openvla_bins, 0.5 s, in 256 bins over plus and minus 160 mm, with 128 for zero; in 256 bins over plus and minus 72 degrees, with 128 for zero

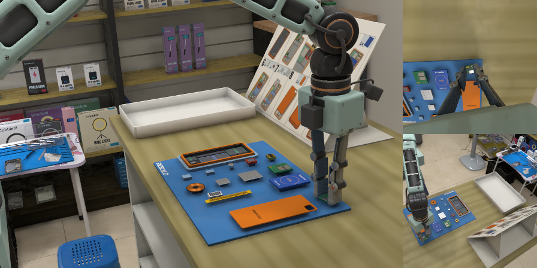R 223 97 910, 7 93 37, 53 28 -80, 21. Camera 467, -7 -93 -36

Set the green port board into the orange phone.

112 111 135 127 130 129 33
